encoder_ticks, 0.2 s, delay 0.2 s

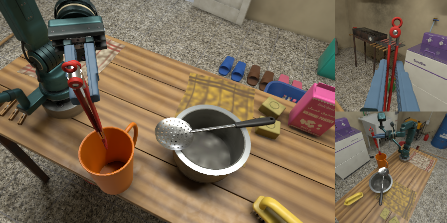R joints 3 -13 101 100 -47 82, 317 -178 398, 64 -76 -10, -76 -65 0, 13. Camera 492 -322 639, -20 56 -80, 90 42 7
2082,1906,3192,3183,1511,2980,13

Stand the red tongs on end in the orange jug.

2075,1912,3234,3141,1507,3045,0
